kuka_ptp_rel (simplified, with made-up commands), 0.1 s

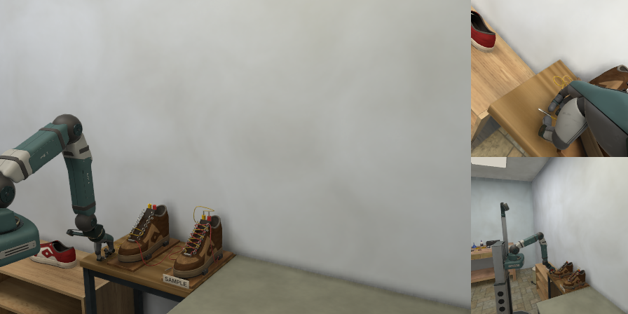R joints -18 62 114 -34 0, 521 161 -3, 0 0 -100, 95 30 0, 4, tips 17 33 106, 18 61 108, 6 43 74. Torso joints 750. Camera -510 -1370 876, 74 62 -25, 64 -77 0

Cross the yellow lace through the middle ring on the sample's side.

PTP_REL {A1 0.06, A2 -0.08, A3 0.02, A4 0.07, A5 -0.05}
GRIP(3.6)
